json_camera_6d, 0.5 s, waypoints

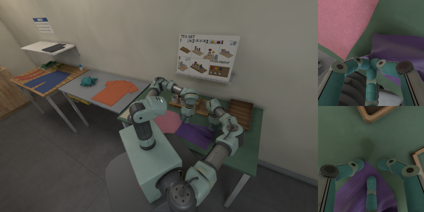R 423 161 1063, 32 69 65, 0 69 -72, 30, tips 0 -23 147, 20 11 146, -20 13 147. L 189 108 1031, -4 73 69, 87 -32 39, 0, tips 0 8 143, 6 -4 142, -4 -1 140. Base. Camera 892, -13 -74 -66
{"right": {"position": [0.423, 0.161, 1.063], "rotation": [0.948, -0.232, -0.217, 0.003, 0.690, -0.724], "gripper": 0.030, "thumb": [0.000, -0.023, 0.147], "index": [0.020, 0.011, 0.146], "middle": [-0.020, 0.013, 0.147]}, "left": {"position": [0.189, 0.108, 1.031], "rotation": [-0.498, -0.609, 0.618, 0.866, -0.317, 0.386], "gripper": 0.000, "thumb": [0.000, 0.008, 0.143], "index": [0.006, -0.004, 0.142], "middle": [-0.004, -0.001, 0.140]}, "base": [0.000, 0.000, 0.000]}

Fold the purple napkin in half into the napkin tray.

{"right": {"position": [0.435, 0.152, 1.076], "rotation": [0.946, -0.236, -0.221, 0.004, 0.693, -0.721], "gripper": 0.030, "thumb": [0.000, -0.023, 0.146], "index": [0.020, 0.011, 0.146], "middle": [-0.020, 0.006, 0.147]}, "left": {"position": [0.190, 0.108, 1.032], "rotation": [-0.498, -0.612, 0.614, 0.866, -0.324, 0.380], "gripper": 0.025, "thumb": [0.000, -0.015, 0.127], "index": [-0.020, 0.011, 0.118], "middle": [0.020, 0.012, 0.118]}, "base": [0.000, 0.000, 0.000]}
